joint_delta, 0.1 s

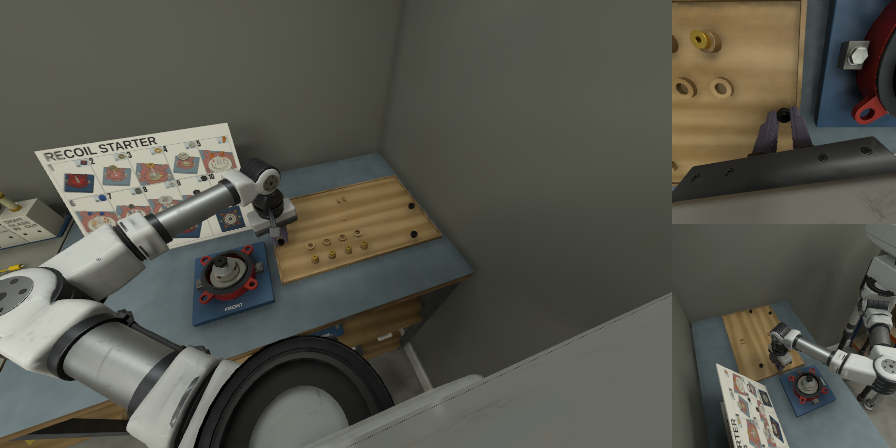R joints -58 93 93 118 89 86 108, 672 -4 30, 0 -1 -100, -22 98 -1, 18. Torso joints 643. Base. Camera 243 -25 570, 61 -21 -76, -32 -95 0

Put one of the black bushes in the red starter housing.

R500503496500496502500490 B500500500
